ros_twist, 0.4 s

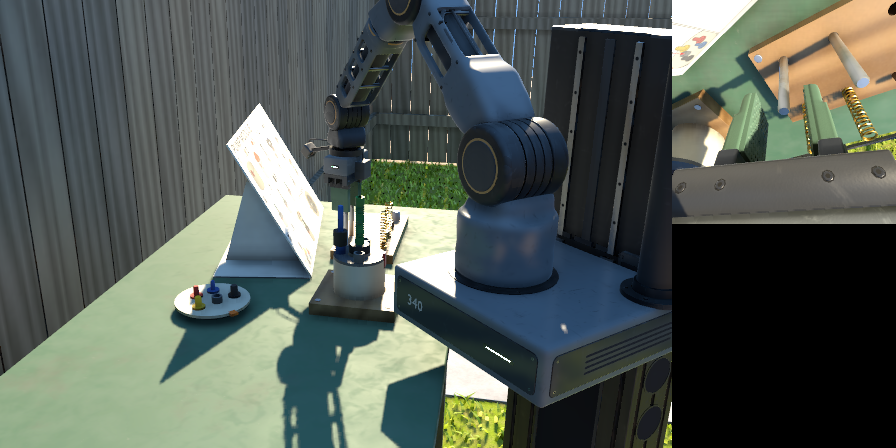R 27 -481 115, 0 -1 -100, -86 -50 0, 34. Base. Camera 759 678 561, -49 -80 -34, -85 52 0

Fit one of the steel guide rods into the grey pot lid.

twist: {linear: {x: 0.000, y: 0.001, z: -0.027}, angular: {x: 0.00, y: 0.00, z: 0.00}}
gripper: {position: 0.000}
cmd_vel: {linear: {x: 0.000, y: 0.000}, angular: {z: 0.000}}
